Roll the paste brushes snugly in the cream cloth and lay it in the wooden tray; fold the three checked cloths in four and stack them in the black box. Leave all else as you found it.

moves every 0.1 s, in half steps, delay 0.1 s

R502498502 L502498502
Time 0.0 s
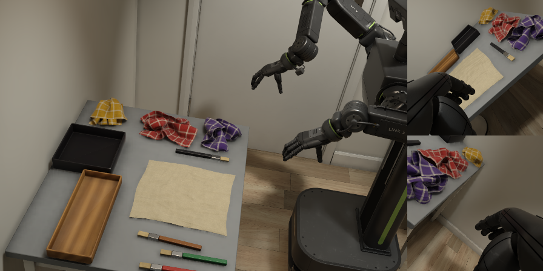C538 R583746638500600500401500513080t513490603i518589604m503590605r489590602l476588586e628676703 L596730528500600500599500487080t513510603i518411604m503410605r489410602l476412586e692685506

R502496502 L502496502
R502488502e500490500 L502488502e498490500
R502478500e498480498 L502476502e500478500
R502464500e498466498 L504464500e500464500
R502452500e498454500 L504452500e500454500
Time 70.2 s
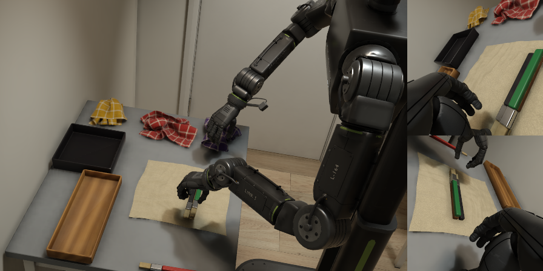C538 R542752568500600500426500432039t512513604i518565606m503565605r489566602l477567592e604672631 L521756506497600501581504442026t512480604i518441605m503441605r489440602l477439592e585695432

L485492408500540498500r500499500
L486494414500540498500
L486496422500540498500
L487498428502542498500
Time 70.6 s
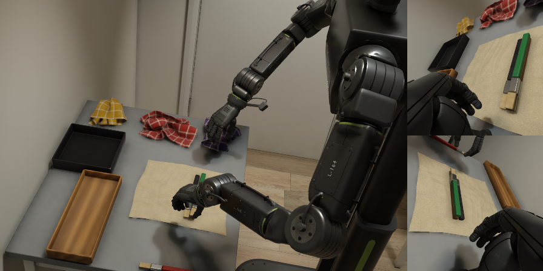C538 R542752568500600500426500432039t512513604i518565606m503565605r489566602l477567592e604672631 L519755490497600502563503423029t512481604i518440605m503440605r489439602l477438592e577683418

L487502430502542498500e429418463
L487504430500542498500e434424473
L485506432500540500500e449442485
L484506434500540500500
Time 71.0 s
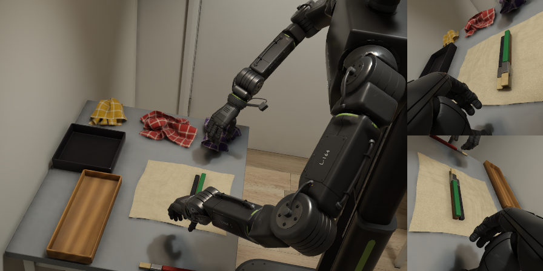C538 R542752568500600500426500432039t512513604i518565606m503565605r489566602l477567592e604672631 L517755479499600503544503410029t512481604i518440605m503440605r489439602l477438592e567671411

L484508438500542500500
L486510442502542500500
L487512444502544500500
L489516445502544500500
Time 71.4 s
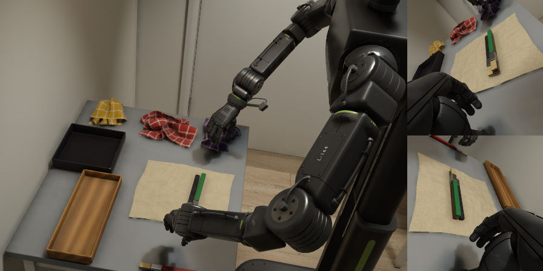C538 R542752568500600500426500432039t512513604i518565606m503565605r489566602l477567592e604672631 L514757469499600502523503403029t512481604i518440605m503440605r489439602l477438592e563667410

L487518444502544500500
L487522446502544500500
L487524448500542500500
L489524451500540502500
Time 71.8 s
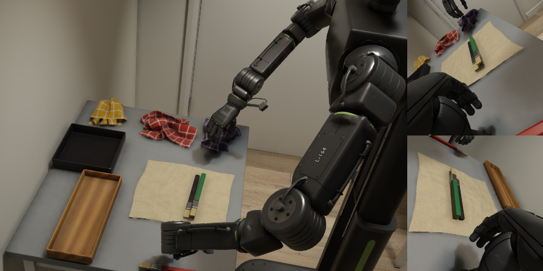C538 R542752568500600500426500432039t512513604i518565606m503565605r489566602l477567592e604672631 L512760460500600504499504400029t512481604i518440605m503440605r489439602l477438592e562670413

L493516465500530502500
L496508480
hold
hold
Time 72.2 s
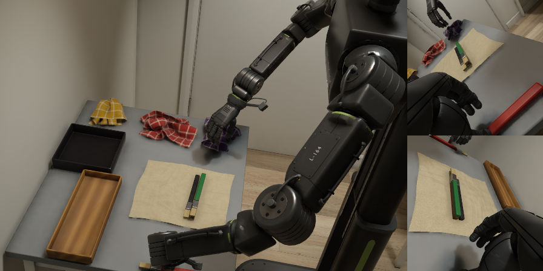C538 R542752568500600500426500432039t512513604i518565606m503565605r489566602l477567592e604672631 L510763455500600504484504401029t512481604i518440605m503440605r489439602l477438592e559673418

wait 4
L504498502
hold
hold
hold
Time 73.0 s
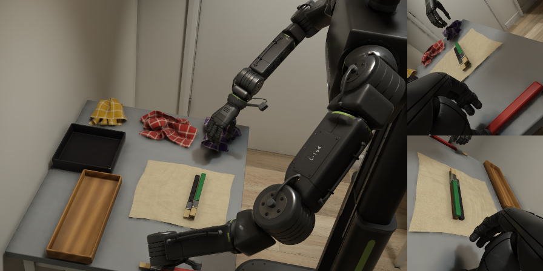C538 R542752568500600500426500432039t512513604i518565606m503565605r489566602l477567592e604672631 L510763455500600504483503401029t512481604i518440605m503440605r489439602l477438592e559673418

hold
L502508500
L502518502r500501500
L502526502502500498500
L502526502t501499500i500501500m500501500l500501500
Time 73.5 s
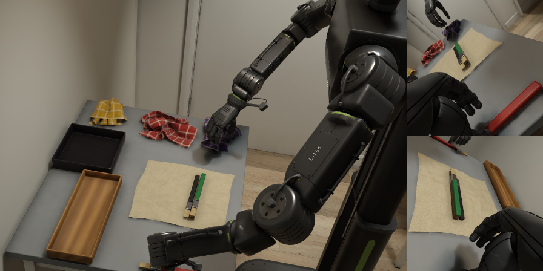C538 R542752568500600500426500432039t512513604i518565606m503565605r489566602l477567592e604672631 L510764455500600504483503401029t512481604i518440605m503440605r489439602l477438592e559674419

L502524500
L502520500502500500500
L502518500
L502514500
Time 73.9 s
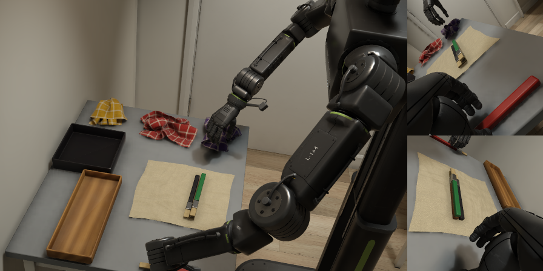C538 R542752568500600500426500432039t512513604i518565606m503565605r489566602l477567592e604672631 L510768455501600505483505402027t513481604i518441605m503441605r489440602l477439592e558677424

L502512500
L502510500
L502508500
L502508500
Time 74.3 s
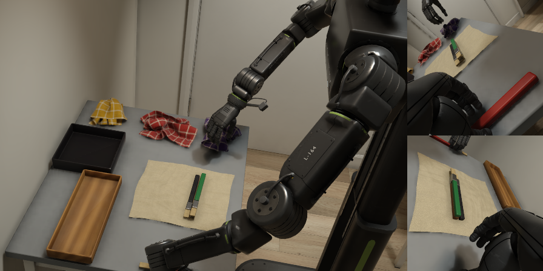C538 R542752568500600500426500432039t512513604i518565606m503565605r489566602l477567592e604672631 L510771455501600505483505402027t513480604i518441605m503441605r489440602l477439592e557678426

hold
L502504500
hold
hold
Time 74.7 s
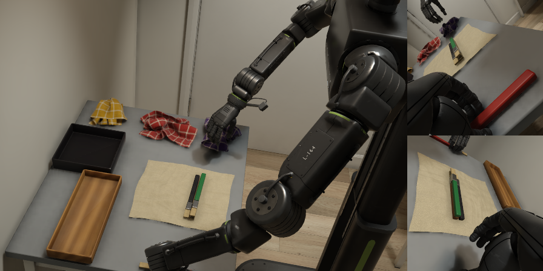C538 R542752568500600500426500432039t512513604i518565606m503565605r489566602l477567592e604672631 L510772455501600505483505402027t513480604i518441605m503441605r489440602l477439592e557679427

hold
Lt500498500i500503500m500503500r500503500l500502500
Lt500496500i500505500m500505500r500505500l500504500
Li500505500m500505500r500505500l500504500
Lt500495500i500505500m500505500r500505500l500505500
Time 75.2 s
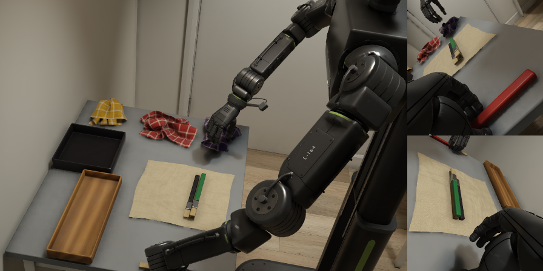C538 R542752568500600500426500432039t512513604i518565606m503565605r489566602l477567592e604672631 L510772455501600505483505402024t513480604i518443605m503444605r489443602l477440592e557679427

Li500505500m500505500r500505500l500506500
Lt499495500i500505500m500505500r500505500l500506500
Lt499495500i500506500m500506500r500505500l500506500
Lt499499500i500506500m500506500r500505500l500506500
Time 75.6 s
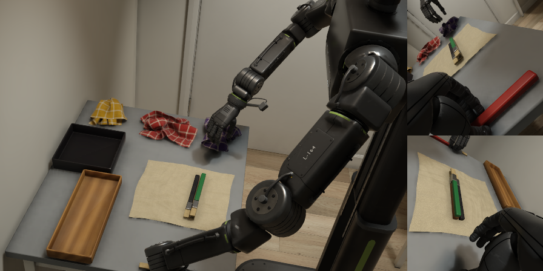C538 R542752568500600500426500432039t512513604i518565606m503565605r489566602l477567592e604672631 L510772455501600505483505402015t513477605i518449606m503450606r489449602l477447592e557679427

Lt500496499i500502499m500501499r500506500l500506499
Lt500490497i500503498m501501498
Lt501486496i500504497r500502499
Lm500502499r500503499
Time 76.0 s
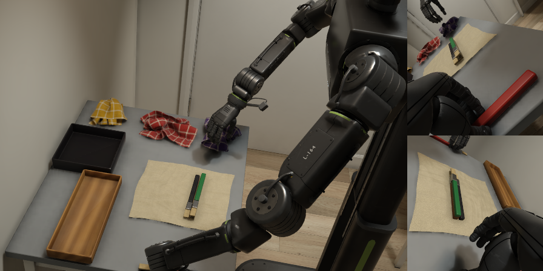C538 R542752568500600500426500432039t512513604i518565606m503565605r489566602l477567592e604672631 L510772455501600505483505402013t513477605i518451605m503452605r489454603l476455591e557679427

Li499506498
Lt500488497
Lr501503499
Li500507498
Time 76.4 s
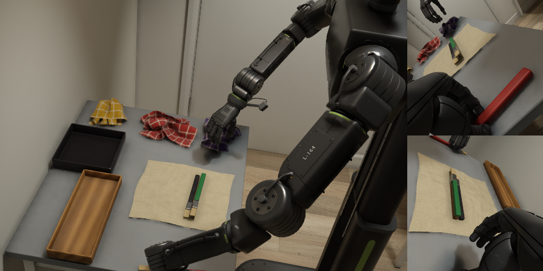C538 R542752568500600500426500432039t512513604i518565606m503565605r489566602l477567592e604672631 L510772455501600505483505402012t514476605i517451605m503452605r489455603l476455591e557679427

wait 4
L504494500
L504488500
L502482500
L502480500
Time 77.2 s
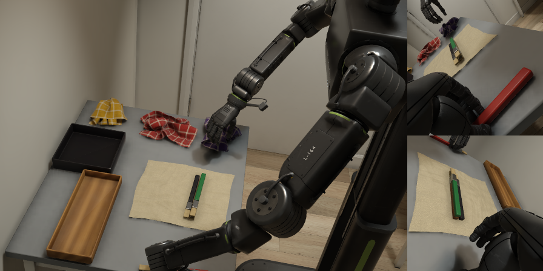C538 R542752568500600500426500432039t512513604i518565606m503565605r489566602l477567592e604672631 L510771455501600505483505402012t514476605i518451605m503452605r489455603l476455591e557679427

L502478500t498488497
L502478500e500482480
L502478500
L502476500500498500500
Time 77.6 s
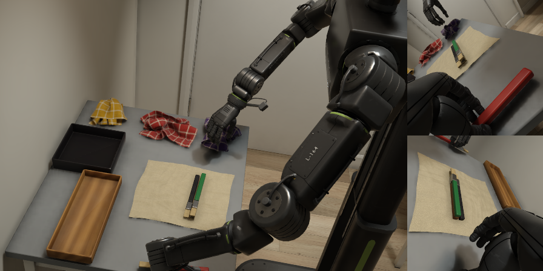C538 R542752568500600500426500432039t512513604i518565606m503565605r489566602l477567592e604672631 L510768455500600505483505402012t513476605i518451605m503452605r489454603l476455591e558677423

L503476506500488500500
L505474513500476500500
L508472525498468500500
L510470537498464500500r501504498
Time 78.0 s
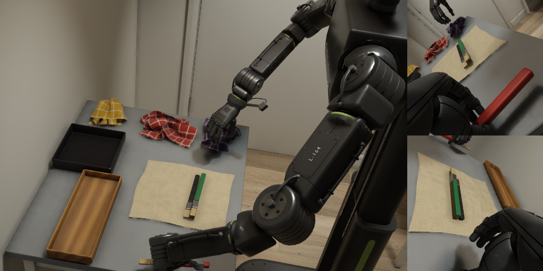C538 R542752568500600500426500432039t512513604i518565606m503565605r489566602l477567592e604672631 L511764456500600505491505401012t513476605i518451605m503452605r489454603l476455591e559674419

L511470547498462500500
L513472556500462500500
L514476562500462500500
L514482564500462500500
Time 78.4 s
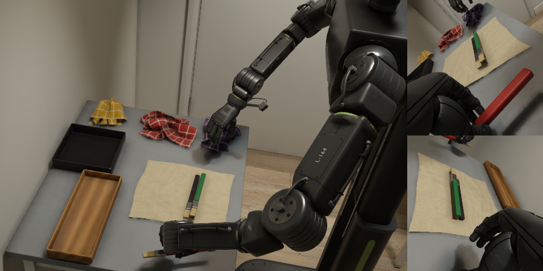C538 R542752568500600500426500432039t512513604i518565606m503565605r489566602l477567592e604672631 L512760462500600503508503400012t513476605i518451605m503452605r490455603l476455591e563670413

L514488564500460500500e489482493
L514494564498458500500e480482500
L513496568498458500500
L515496572500458500500
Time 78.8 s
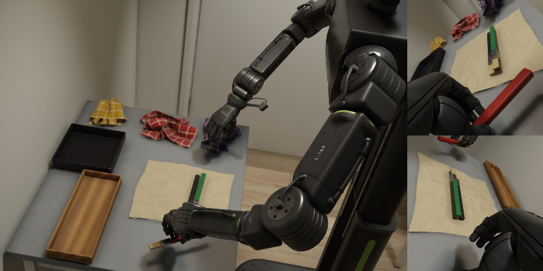C538 R542752568500600500426500432039t512513604i518565606m503565605r489566602l477567592e604672631 L514759473499600501532501405012t513476605i518451605m503452605r490455602l476455591e562668412

L514494578502458500500
L516496582502458500500
L512496580500456500500
L510498577500454502500m501501500r500503499
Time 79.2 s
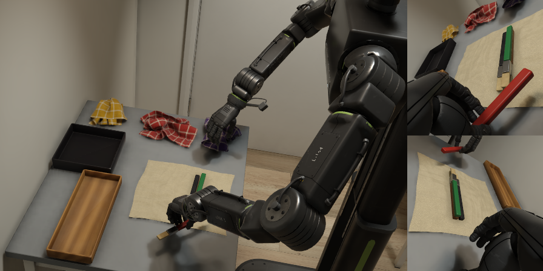C538 R542752568500600500426500432039t512513604i518565606m503565605r489566602l477567592e604672631 L516758486500600502552501414012t513476605i518451605m503452605r490455602l476455591e562671414

L509498575498454502500
L509498573498454502500
L509498569498454502500
L509500567498456500500
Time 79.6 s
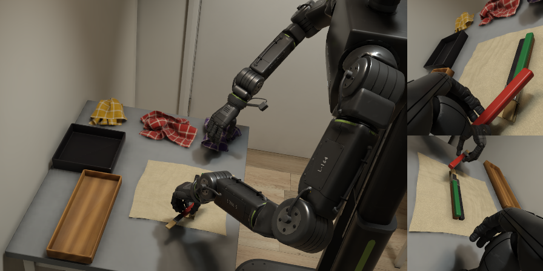C538 R542752568500600500426500432039t512513604i518565606m503565605r489566602l477567592e604672631 L518758498500600501571501429012t513476605i518451605m504452605r489455603l476455591e571684422

L510500563498458500500
L510502561498462498500
L510506559496464498500
L510510557496466496500
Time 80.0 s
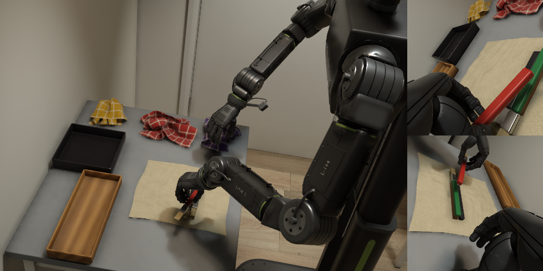C538 R542752568500600500426500432039t512513604i518565606m503565605r489566602l477567592e604672631 L519758508501600500585499447012t513476605i518451605m504452605r489455603l476455591e577693433

L508514557496466496500
L509516555498466496500
L509518553498466498500e514522578
L509516549498468498500r501504498
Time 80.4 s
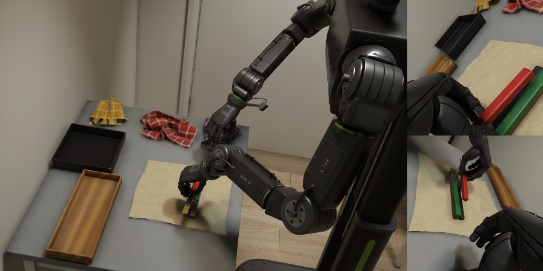C538 R542752568500600500426500432039t512513604i518565606m503565605r489566602l477567592e604672631 L520761517504600499593496463012t513476605i518451605m504452605r489455603l476455591e581699446

L507512535498478498500
hold
L503502506
hold
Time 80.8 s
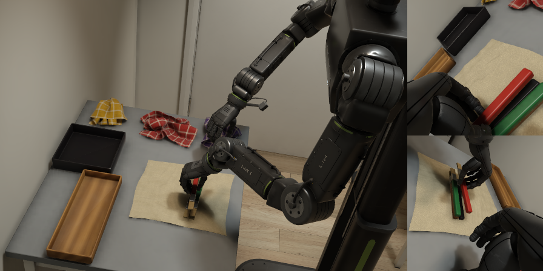C538 R542752568500600500426500432039t512513604i518565606m503565605r489566602l477567592e604672631 L521763523505600499597495475012t513476605i518451605m504452605r490455602l476455591e582701455

hold
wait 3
L500500496
hold
hold
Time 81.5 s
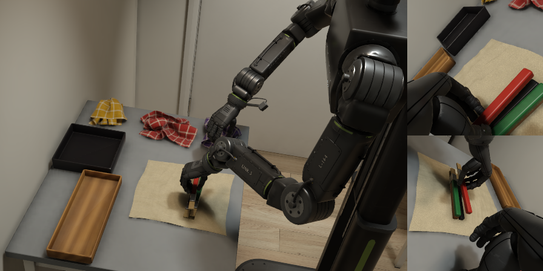C538 R542752568500600500426500432039t512513604i518565606m503565605r489566602l477567592e604672631 L521763523505600498597495475012t513476605i518451605m504452605r490455602l476455591e582701455

hold
L500498498
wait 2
L500504498
L498510498
L498512498500502500500
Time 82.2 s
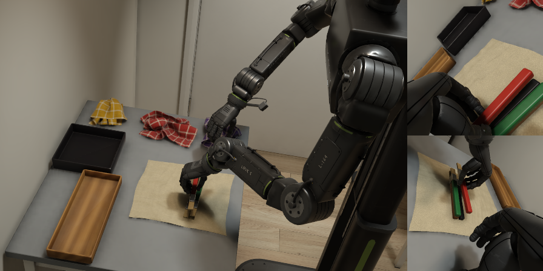C538 R542752568500600500426500432039t512513604i518565606m503565605r489566602l477567592e604672631 L521763522505600498597495475012t513476605i518451605m504452605r490455602l476455591e582701455

L498512500
L498510500500504502500
L498508500
L500506498500504500500
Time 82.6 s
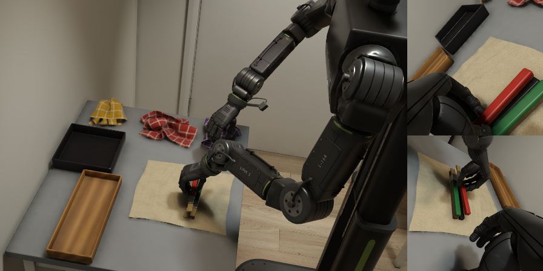C538 R542752568500600500426500432039t512513604i518565606m503565605r489566602l477567592e604672631 L520765522505600498596494474012t513476605i518451605m504452605r490455602l476455591e582701456

L500504498
hold
hold
hold
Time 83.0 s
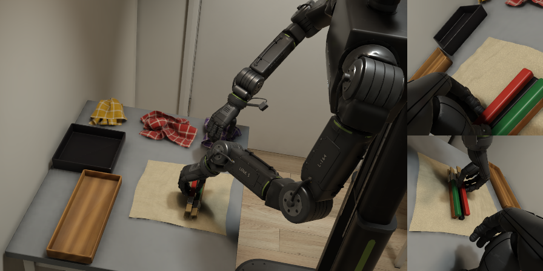C538 R542752568500600500426500432039t512513604i518565606m503565605r489566602l477567592e604672631 L520766523505600498596495472012t513476605i518451605m504452605r490455602l476455591e581701456

hold
hold
Lt499494499i500503499m500501500r500502499
Lt500501500i500501500m500501500r500501500
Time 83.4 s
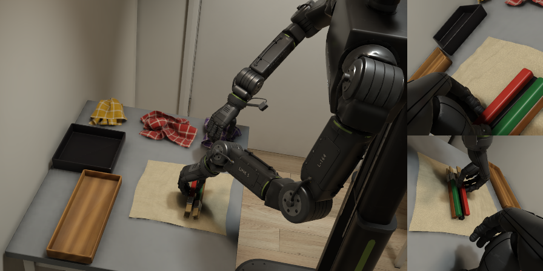C538 R542752568500600500426500432039t512513604i518565606m503565605r489566602l477567592e604672631 L520766523505600498596494472012t513476605i518451605m504452605r490455602l476455591e581701456

Li500499500m500499500r500499500l500499500
Lt500501500i500498500m500498500r500498500l500498500
Lt500502500i500497500m500497500r500497500l500497500
Lt500503500i500497500m500497500r500497500l500496500
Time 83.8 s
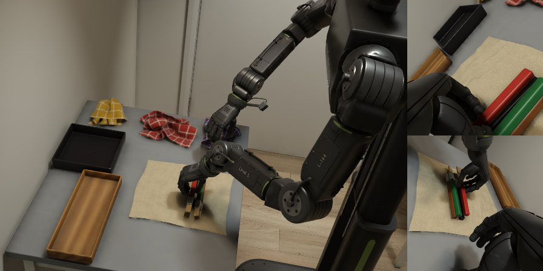C538 R542752568500600500426500432039t512513604i518565606m503565605r489566602l477567592e604672631 L520766522505600498596494472015t514478605i518449606m504451606r489453603l476454591e581701456

Lt500505500i500497500m500496500r500497500l500496500
Lt500505500
Lt499505500
hold
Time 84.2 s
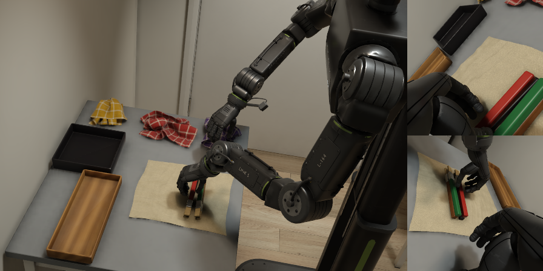C538 R542752568500600500426500432039t512513604i518565606m503565605r489566602l477567592e604672631 L520766523505600498596494472022t514481605i518446606m504447606r489450603l476450591e581701456

hold
hold
hold
Lt499500500
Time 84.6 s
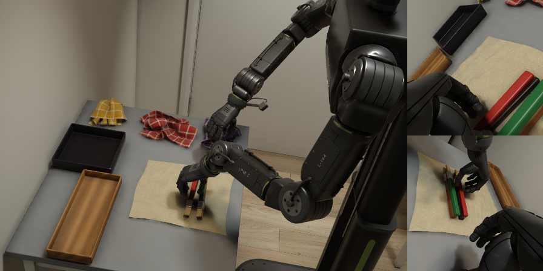C538 R542752568500600500426500432039t512513604i518565606m503565605r489566602l477567592e604672631 L520766522505600498596494472025t514483605i518445606m504446606r489450603l476449591e581701456

Lt500499500
hold
hold
hold
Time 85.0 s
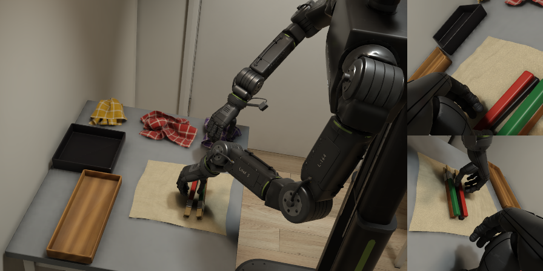C538 R542752568500600500426500432039t512513604i518565606m503565605r489566602l477567592e604672631 L520766522505600498596494472024t514482604i518445606m504446606r489450603l476449591e581701456

Lt499500500
R505500494500506500500t500499500i500501500m500501500r500501500l500501500 L502492498
R509502487500514500500 L502476498t499500500
R512504479500522500500t500498500i500502500m500502500r500502500l500502500 L502464498
